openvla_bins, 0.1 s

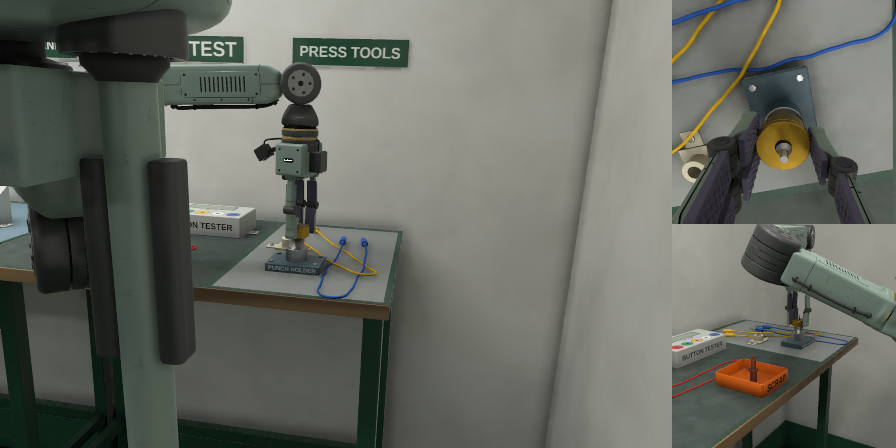R -69 2 923, -4 97 23, -37 20 -91, 40. Camera 301, 4 -97 -23

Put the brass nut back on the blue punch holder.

128 130 129 128 128 128 64
